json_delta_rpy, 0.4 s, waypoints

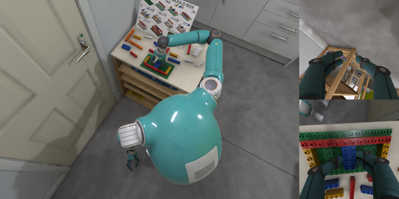R 500 -161 787, 7 4 -100, 85 52 9, 26, tips 0 -21 144, 12 22 146, -12 21 146. L 6 320 234, -68 31 -66, 1 -90 -43, 30, tips 0 24 146, 12 -23 147, -12 -23 147. Base. Camera -109 263 1828, 35 -21 -91, -48 -88 2

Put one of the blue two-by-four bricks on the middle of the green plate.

{"right": {"position": {"x": 0.1, "y": -0.1, "z": 5.5}, "rotation": {"roll": 0.1, "pitch": 0.1, "yaw": 0.0}, "grip": 0.27, "thumb": {"thumb_x": 0.0, "thumb_y": -5.1, "thumb_z": 0.2}, "index": {"index_x": 0.0, "index_y": 3.5, "index_z": 0.2}, "middle": {"middle_x": 0.0, "middle_y": 3.5, "middle_z": 0.2}}, "left": {"position": {"x": 0.8, "y": 0.1, "z": 0.2}, "rotation": {"roll": 0.0, "pitch": 0.6, "yaw": 0.2}, "thumb": {"thumb_x": 0.0, "thumb_y": 0.0, "thumb_z": -0.7}, "index": {"index_x": 0.0, "index_y": 0.1, "index_z": -0.4}, "middle": {"middle_x": 0.0, "middle_y": 0.1, "middle_z": -0.4}}, "base": {"forward": -0.4, "left": 0.0, "turn_left": 0.0}}
